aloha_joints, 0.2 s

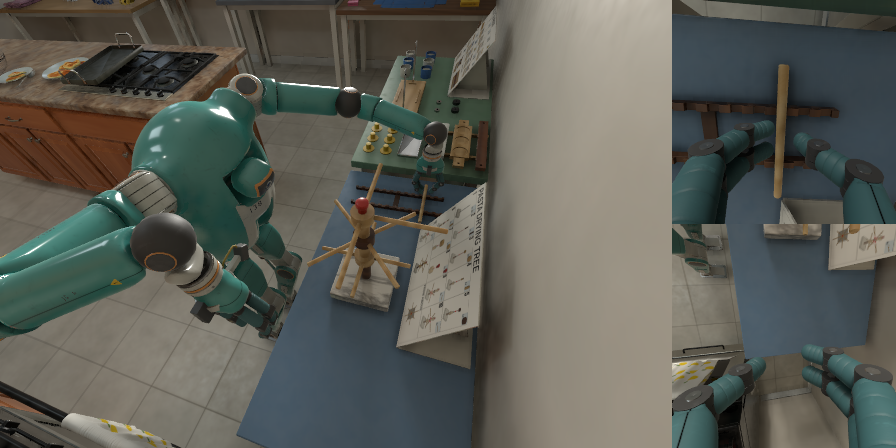R joints 133 108 -102 116 109 -92 33, 367 -400 380, 18 1 -98, 98 0 18, 34, tips 0 -26 146, 12 25 146, -12 25 147. L joints 74 44 -61 47 -101 81 17, 608 317 67, 1 -1 -100, 100 1 1, 18, tips 0 18 146, 12 -17 147, -12 -17 147. Torso joints 478. Base. Camera 624 -547 902, -27 58 -77, 95 30 -10
[1.298, 0.765, -1.066, 0.816, -1.760, 1.415, 0.293, 0.14, 0.000, 0.018, 0.146, 0.012, -0.017, 0.147, -0.012, -0.017, 0.147, 2.316, 1.893, -1.786, 2.028, 1.897, -1.598, 0.572, 0.27, 0.000, -0.026, 0.146, 0.012, 0.025, 0.146, -0.012, 0.025, 0.147, 0.478, 0.000, 0.000, 0.000]

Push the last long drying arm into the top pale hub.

[1.290, 0.753, -1.070, 0.812, -1.764, 1.402, 0.296, 0.14, 0.000, 0.018, 0.146, 0.012, -0.017, 0.147, -0.012, -0.018, 0.147, 2.316, 1.893, -1.786, 2.028, 1.897, -1.598, 0.572, 0.26, 0.000, -0.026, 0.146, 0.012, 0.024, 0.146, -0.012, 0.024, 0.147, 0.478, 0.000, 0.000, 0.000]
